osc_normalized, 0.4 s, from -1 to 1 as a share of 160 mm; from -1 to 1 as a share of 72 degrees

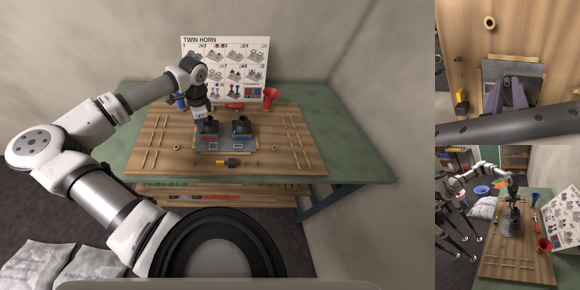R 689 69 963, 0 0 -100, 96 30 0, 16. Base. Head 0 52. Camera 245 0 1424, 61 0 -79, 0 -100 0

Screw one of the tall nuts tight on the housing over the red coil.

[0.000, -0.004, 0.000, 0.002, 0.004, 0.699, 0.71, 0.000, 0.000, 0.000, 0.000, 0.000]
